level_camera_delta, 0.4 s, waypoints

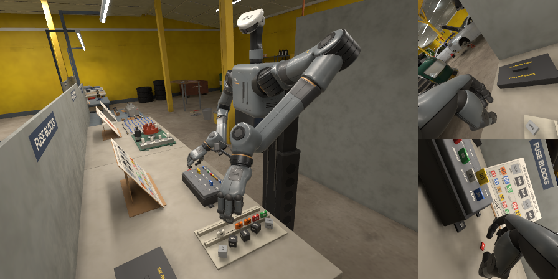R -140 595 1206, -42 87 27, -74 -15 -66, 17, tips 17 23 108, 26 69 109, 6 44 75, -13 40 67. L 32 405 509, -1 100 0, 40 0 91, 20, tips 16 -28 124, 25 -65 125, 6 -65 125, -13 -41 67. Base. Camera 626, -2 33 94, 100 6 0

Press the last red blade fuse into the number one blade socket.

R478507503500499500501t500500500i500500500m500500499r500500500 L500500500500500500501t500500500i500499501m500500501r500500500
